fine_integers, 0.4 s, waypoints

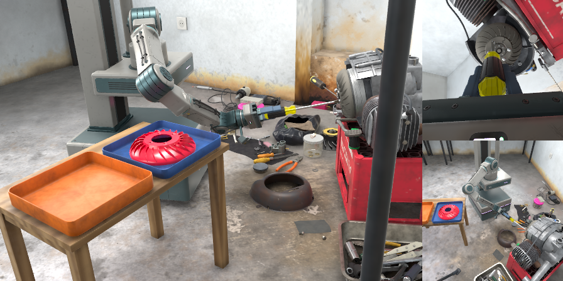R 568 -67 360, 97 12 19, 7 64 -77, 31. Base. Camera 747 -1588 952, -25 87 -42, 97 25 -6
56810,-6722,35953,-6839,12305,-6474,3078,0,0,0

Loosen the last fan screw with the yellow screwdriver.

56819,-6269,36169,-6897,12236,-6474,2103,5,-1,4
